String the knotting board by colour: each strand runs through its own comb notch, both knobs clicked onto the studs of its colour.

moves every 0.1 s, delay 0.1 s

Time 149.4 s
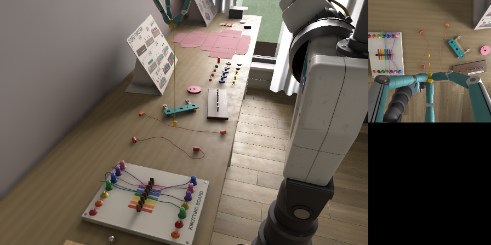C535 R491550443500600501571500570008t500490698i509506698m491505698e560508492

R449500450e449485470
R449499450
R449499450
R449499450
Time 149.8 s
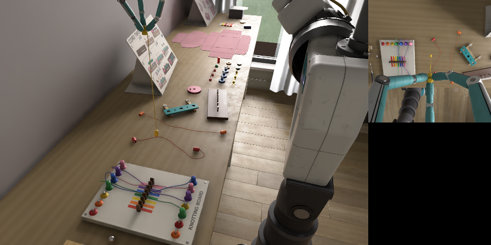C535 R474550427500600500571499570008t500490698i509506698m491505698e543502482

R449499450
R449500451
R449499451e455496452
R449500451e457496448
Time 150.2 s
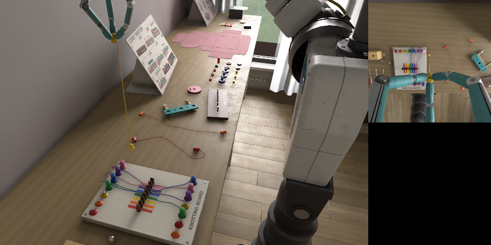C535 R458550412500600500571500570008t500490698i509506698m491505698e526499468

R449499450
R450500451
R457506457
R465514465
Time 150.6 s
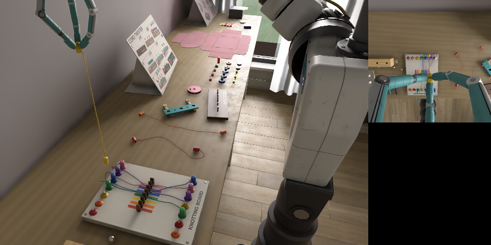C535 R442550396500600500571499570008t500490698i509506698m491505698e513498450

R471521472
R476524476
R483519482
hold
